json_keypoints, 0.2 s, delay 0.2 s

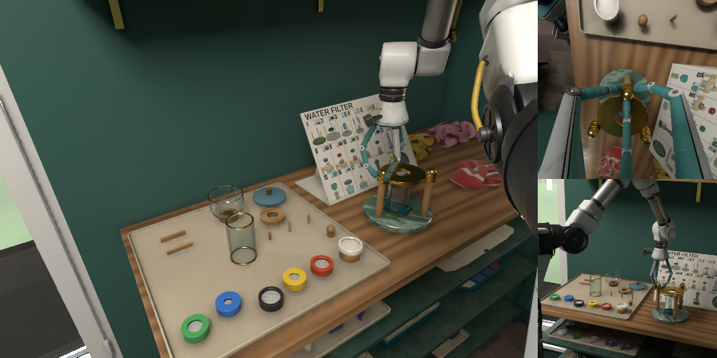R 159 -675 153, 0 0 -100, 40 -91 0, 25, tips 0 -18 197, 15 11 199, -18 9 199. Base. Camera 197 157 575, 28 -84 -47, -96 -29 -6
{"arm": {"points": [159.1, -674.8, 272.7, 150.2, -654.1, 152.7, 168.2, -695.0, 152.7], "thumb": [0.0, -17.8, 197.3], "index": [15.3, 10.7, 198.9], "middle": [-17.9, 8.7, 198.6]}, "base": [0.0, 0.0, 0.000]}

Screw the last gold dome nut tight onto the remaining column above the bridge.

{"arm": {"points": [158.7, -676.1, 272.7, 136.5, -670.1, 152.8, 180.5, -681.4, 152.7], "thumb": [0.0, -17.9, 197.3], "index": [16.4, 10.7, 198.0], "middle": [-17.0, 9.2, 197.7]}, "base": [0.0, 0.1, 0.000]}
